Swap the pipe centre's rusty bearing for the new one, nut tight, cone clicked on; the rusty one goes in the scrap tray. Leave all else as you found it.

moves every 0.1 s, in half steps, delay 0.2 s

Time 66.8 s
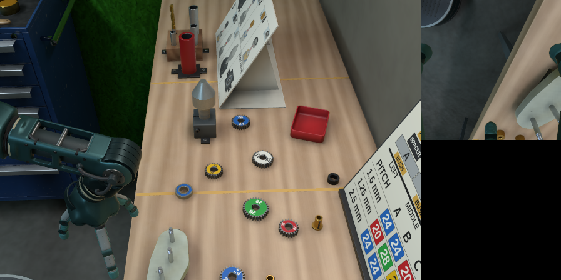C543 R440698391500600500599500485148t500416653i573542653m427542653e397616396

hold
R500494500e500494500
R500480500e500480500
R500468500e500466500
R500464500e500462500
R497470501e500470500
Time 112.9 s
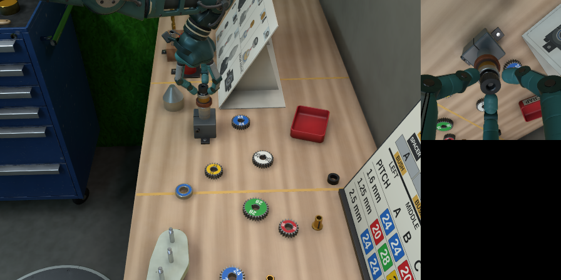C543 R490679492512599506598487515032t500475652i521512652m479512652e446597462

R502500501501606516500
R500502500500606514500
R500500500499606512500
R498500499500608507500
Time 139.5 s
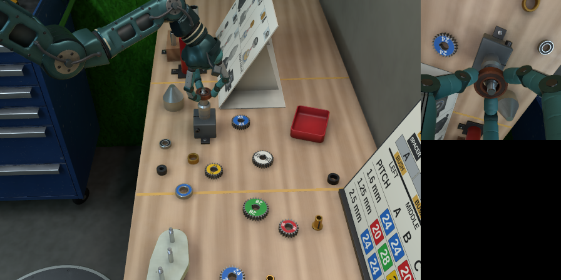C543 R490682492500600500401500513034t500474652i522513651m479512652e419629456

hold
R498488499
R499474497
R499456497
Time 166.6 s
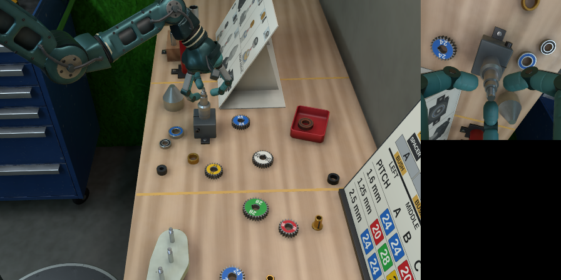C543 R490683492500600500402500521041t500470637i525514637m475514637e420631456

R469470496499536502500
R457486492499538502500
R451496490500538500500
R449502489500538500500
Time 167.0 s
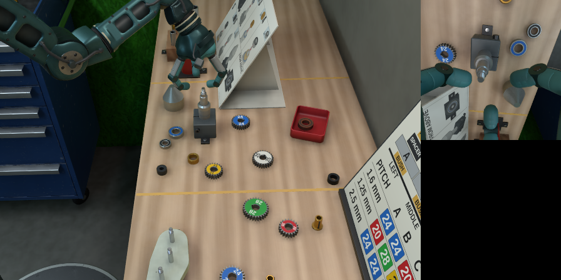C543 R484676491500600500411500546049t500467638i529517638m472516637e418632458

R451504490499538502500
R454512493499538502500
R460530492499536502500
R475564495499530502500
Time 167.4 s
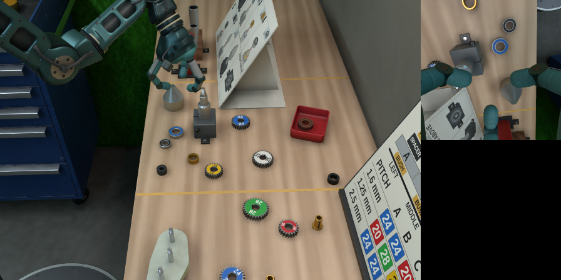C543 R474677489501600500428500570050t500467638i529517638m472516637e413634457

R491594499499520502500
R500604500500510500500
R502594501
R500566500
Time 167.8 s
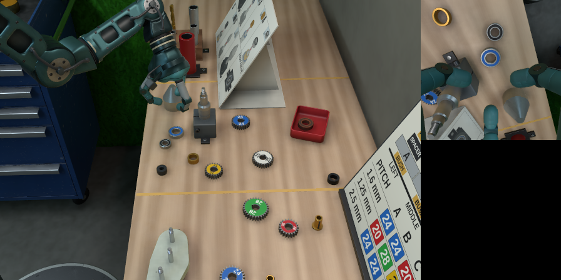C543 R470695488500600500440500580050t500467638i529517638m472516637e412635457

R500540500
R500518500
hold
hold
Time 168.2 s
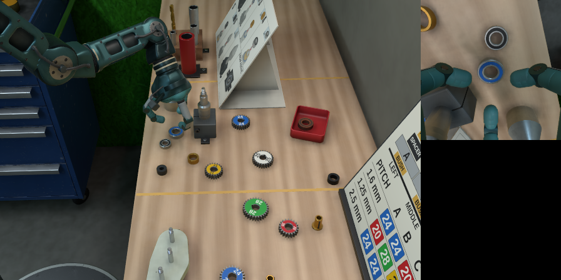C543 R470705488500600500440500580050t500467638i529517638m472516637e413634457

hold
R500508500
R500518500
R500530500
R500538500502500501500
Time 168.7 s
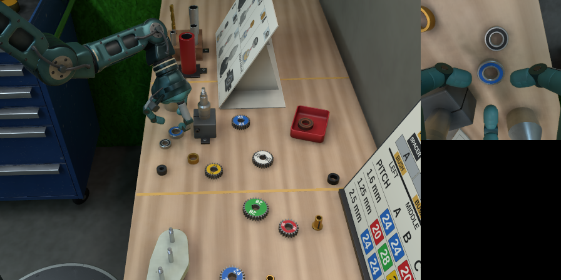C543 R470706488501600500440500580050t500467638i529517638m472516637e413634458

R500538500
R502532501
R502524501
R500518500
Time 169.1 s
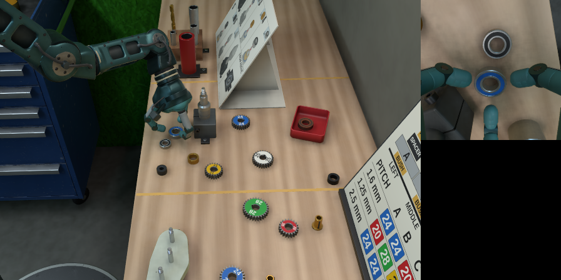C543 R470714488500600501440500580050t500467638i529517638m472516637e416632460

hold
R498502499
hold
hold
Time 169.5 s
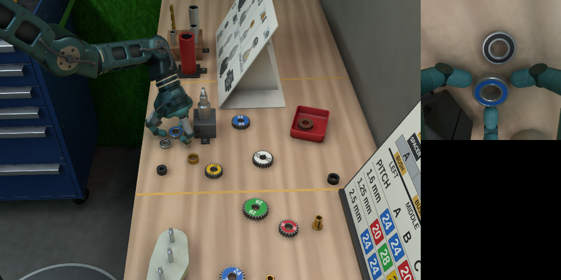C543 R470717488500600501440500580049t500467638i529517637m472516637e417631461

Rt500505499i495497499m504498499
hold
hold
Rt500503500i495497500m505497500
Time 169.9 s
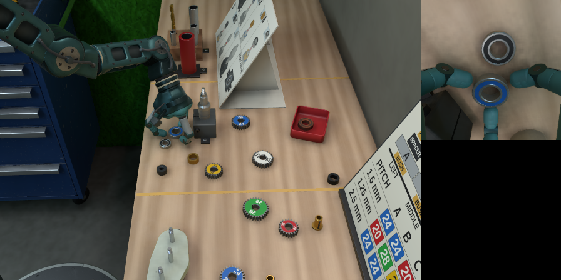C543 R470717488500600500440500580043t500470637i526515637m474515637e416631461

Rt500507500i495497500m502499500
Rt500502499i499500499m501500499
Rt500509496i491495494m510494494
Rt500515491i482489486m520488486
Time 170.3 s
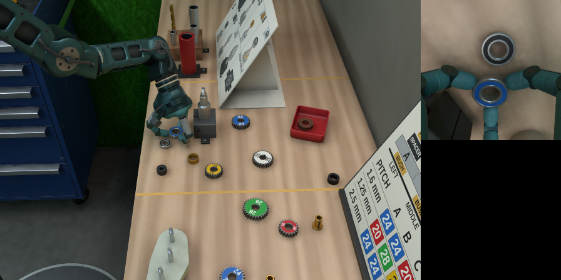C543 R470717488500600501440500580038t500474638i523513637m475515637e416631461

Rt500519488i476486481m526485480
hold
R502494501i478487483m524486482
R502484501i479488485m525486482
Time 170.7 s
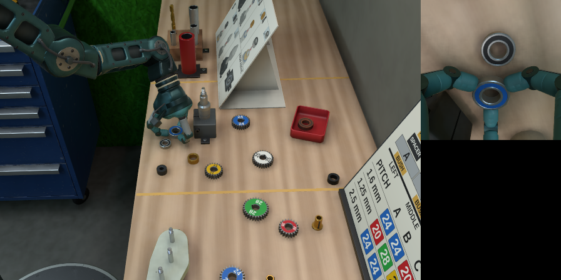C543 R470717488500600501440500580035t500475636i521512634m476514636e416631461

R500466500
R500444500
R498424499
R500408500
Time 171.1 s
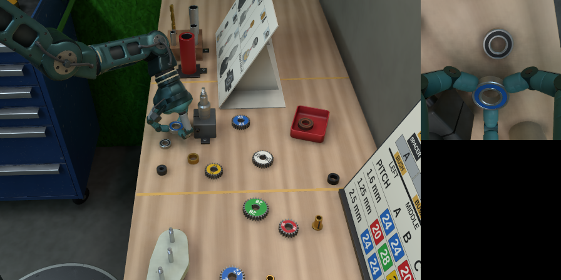C543 R470710488500600501440500580035t500475636i521512634m476514636e414633458

R500402500499496502500
R500402500499486502500
R503410499499478502500
R509418501498470499500
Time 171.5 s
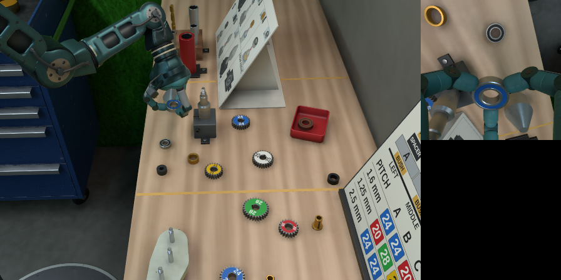C543 R470689488500600501437499577035t500475636i521512634m476514636e412635456

R522440503498466499500t500518488i479489486
R539470507500464500500
R552490509500466500500i479489486
R558498511500466500500i479489486
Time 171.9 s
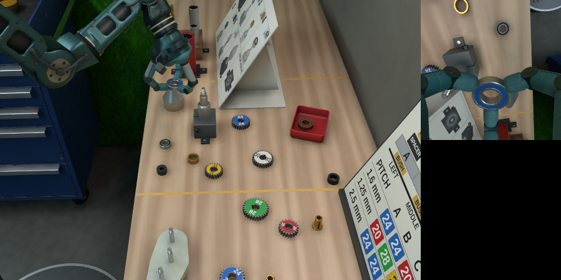C543 R475677489500600500420500560035t500475636i521512634m476514636e413634456

R555500512500466500500i479489486
R549500510501470498500i479490486
R537500506501476498500i479490486
R524498504501484498500i479490486
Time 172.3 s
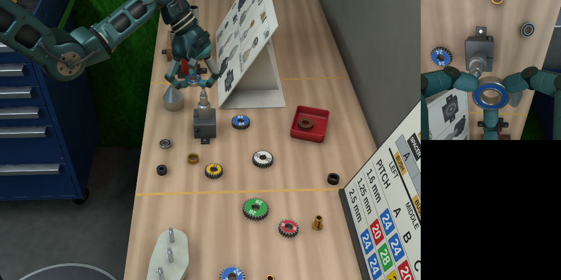C543 R487677491500600500408500539035t500475636i521512634m476514636e420631458

R513500502i479490486
R506500502500498500500i478490486
Ri478490486
Ri478490487
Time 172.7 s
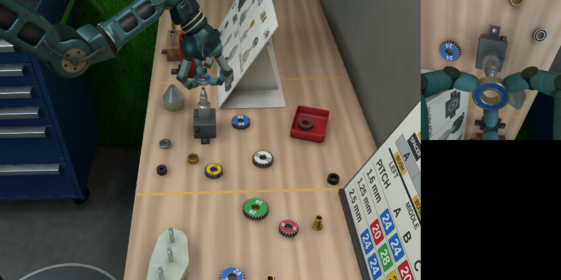C543 R490677492500600500405500532035t500475636i521512634m476514636e422630458

Ri478490487
Ri478490486m525486481
R498500499i478490486
R498510499i478490486
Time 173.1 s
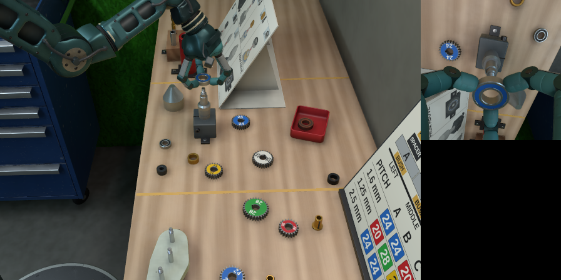C543 R490677492500600500405500532035t500475636i521512635m476514636e422630458

R499522497i478490486
R499536497i478490486
R499542497i478491486
R498538499i478491486
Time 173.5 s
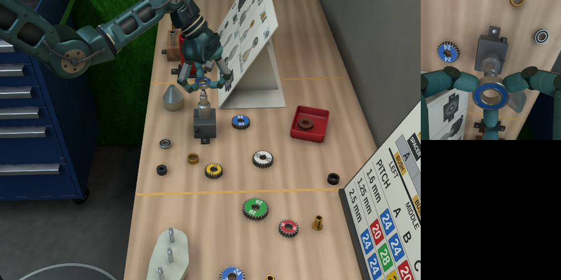C543 R490681491500600500405500532035t500475636i521512635m476514636e421630457

R500528500i478491486
R500520500i478491486
R500514500i478491486
R500508500i478491486
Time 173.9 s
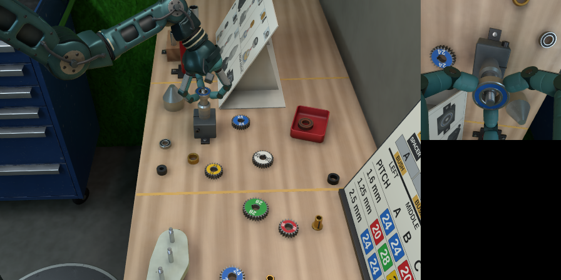C543 R490688491500600500405500532035t500475636i521512635m476514636e421630457

Rt500518488i478491486
Ri478491486
Ri478491486
Rt500520486i475489483m528484477
R500506500t500522484i473488480m530483474
R500514500t500522483i473488479m530483473
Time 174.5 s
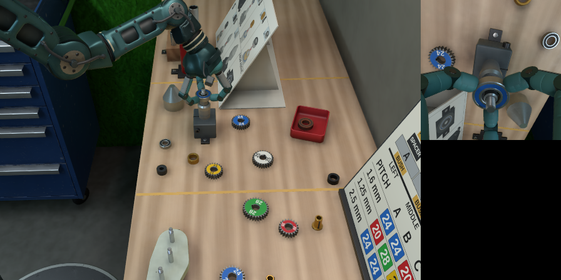C543 R490689491500600500405500532034t500476636i521512635m476514636e421630457

R500516500i473488479m531482473
R499514502t500521485i474489482m529483476
R497514501i474489483m529484478
Ri473489481m530483476
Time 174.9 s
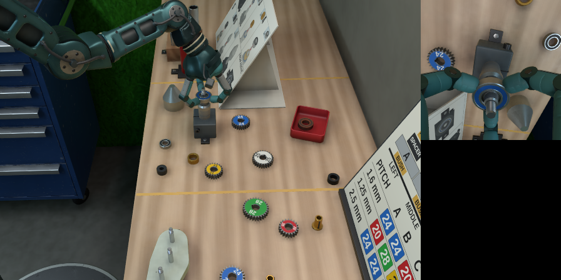C543 R490690491501600500405501532034t500476634i520512634m476514635e421630457

Ri473489482
Ri473489482
Rt500517490i479491488m524486484
R499510502t500506497i492496497m510494496
R499504502t500499500i499500501m501499501
Rt500499500i501500500m500500501
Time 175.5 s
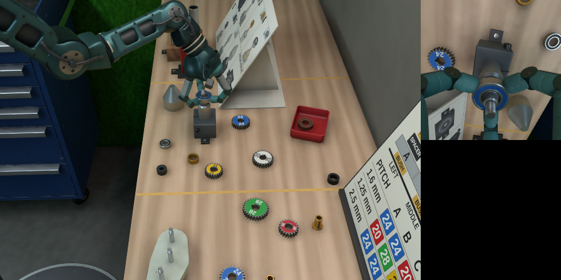C543 R490690491501600500405501532034t500476635i520512634m475514635e421630457

Rt500499500m499500500
R500498500t500499499i501500499m499500499
R498490499t500497499i502501499m498501501
R499480502t500497499m498501502
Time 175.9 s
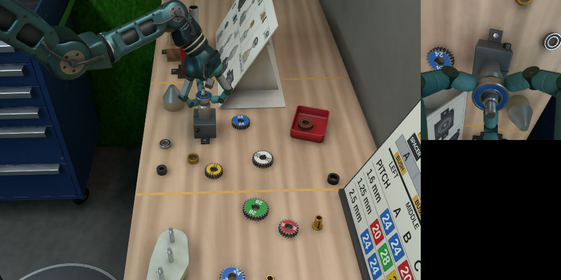C543 R490691491500600500405500532039t500473635i523513635m474515636e421630457

R501474503
R501476503t500499501i502501501m499500500
R502482501t500499501i503501501m501499498
R500490500t500499502i503502502m501499499
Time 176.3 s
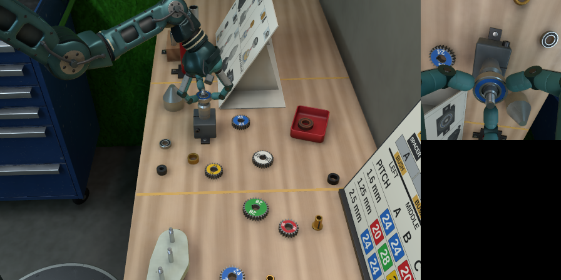C543 R490686492500600500405500532044t500470634i524514634m472516638e421630457

Rt500499501
Rt500499501
hold
Rt500501500i498499500m502499500
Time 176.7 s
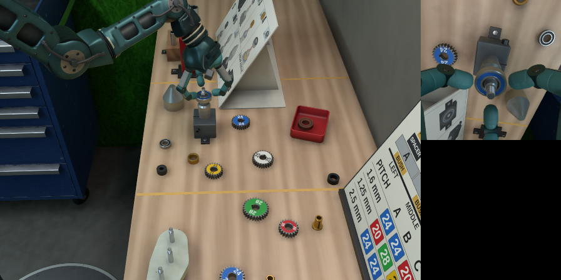C543 R490685492500600500405500532046t500469636i527516636m473516637e421630457

Rt500507500i493496500m507496500
Rt500501500i498499500m502499500
Rt500506497i491495496m509495495
Rt500501500i499499500m502499500
Rt500504501i497498501m504498501
Ri498499502m502499502
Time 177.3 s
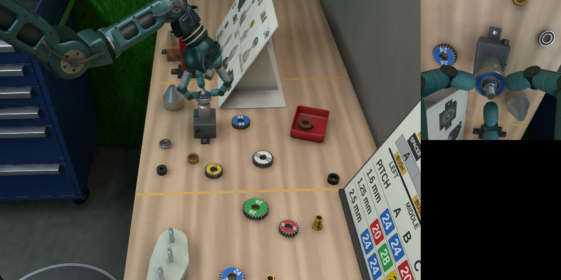C543 R490685492500600500405500532034t500473635i521512635m479512635e421630457

Rt500504501m502499501
Rt500503498i495497497m505497497
Rt500512492i484491488m516491488
Rt500502499i497498499m503498499
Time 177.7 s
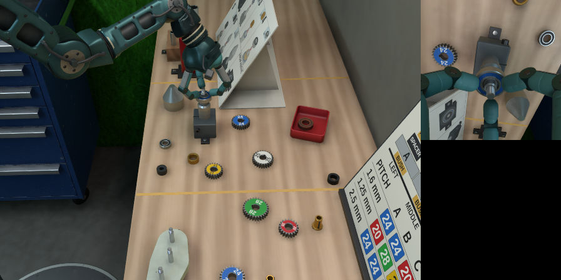C543 R490685492500600500405500532027t500477637i519511636m481511636e421630457

R500504500t500507497i492495495m508495495
R500508500t500495504i509505507m491505506
R500512500t500496503m492505505
R500516500m490506506
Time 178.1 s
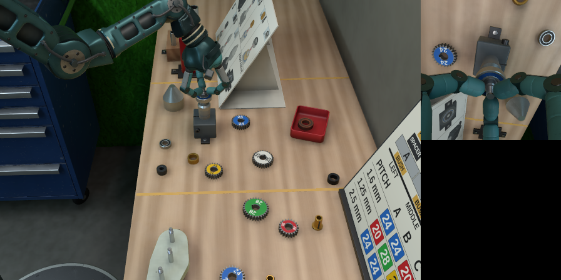C543 R490685492500600500405500532010t500484633i510506631m490506632e421630457

R500518500m496502502
R500522500
R500530500502500501500
R500536500t500499502
